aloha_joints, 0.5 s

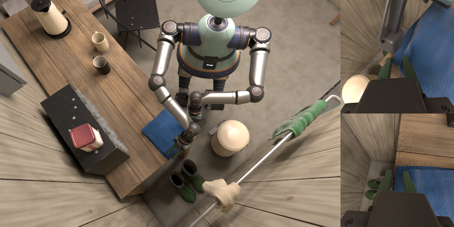R joints 88 11 -103 60 -124 81 -80, 649 -167 31, 47 -42 -77, -68 -73 -1, 24. L joints 83 0 -95 87 -133 84 -90, 510 -69 26, 59 0 -81, -1 -100 0, 24. Torso joints 253. Camera 813 -138 1224, -32 -5 -95, -10 99 -2
[1.443, 0.004, -1.659, 1.511, -2.324, 1.460, -1.565, 0.30, 1.543, 0.184, -1.803, 1.041, -2.169, 1.408, -1.402, 0.30, 0.253]

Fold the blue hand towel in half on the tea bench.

[1.527, 0.096, -1.599, 1.680, -2.234, 1.520, -1.610, 0.30, 1.630, 0.169, -1.766, 1.098, -2.118, 1.510, -1.405, 0.30, 0.253]
